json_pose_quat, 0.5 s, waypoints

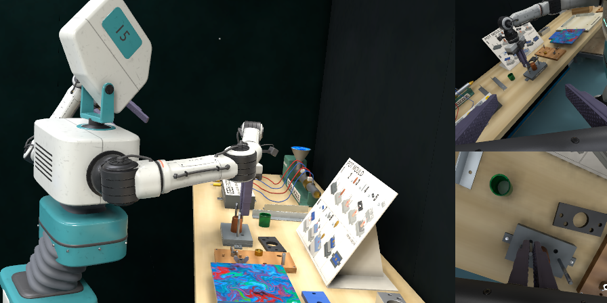R 552 -42 980, 0 0 -100, -27 -96 0, 8. L 314 341 1199, 42 -77 -48, -91 -35 -22, 128. Base. Camera -412 -1364 1493, 54 82 -19, 84 -54 8
{"right": {"position": [0.552, -0.042, 0.980], "rotation": [0.000, -0.991, 0.137, 0.001], "gripper": 0.008}, "left": {"position": [0.314, 0.341, 1.199], "rotation": [0.204, 0.676, -0.531, 0.469], "gripper": 0.128}, "base": [0.000, 0.000, 0.000]}

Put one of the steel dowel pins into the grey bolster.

{"right": {"position": [0.552, -0.042, 0.967], "rotation": [0.001, -0.991, 0.137, 0.000], "gripper": 0.000}}
